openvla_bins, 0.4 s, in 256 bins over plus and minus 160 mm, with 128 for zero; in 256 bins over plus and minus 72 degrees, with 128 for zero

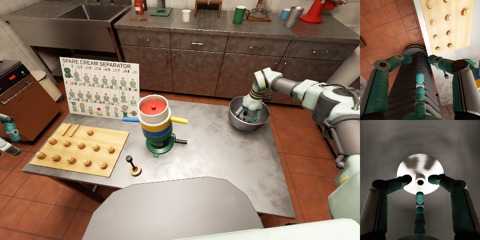R 345 -14 801, 0 64 77, -31 73 -61, 37, tips 0 -27 147, 23 13 146, -23 13 146. L -449 70 394, 0 64 77, -7 -77 64, 37, tips 0 26 146, 23 -13 147, -23 -13 146. Base. Head -6 50. Camera 1411, 0 -64 -77

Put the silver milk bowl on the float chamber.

128 133 134 128 128 128 67 128 128 128 128 128 128 128 128 128 128 128 128 128 128 128 66 128 128 128 128 128 128 128 128 128 128 128 128 128 128
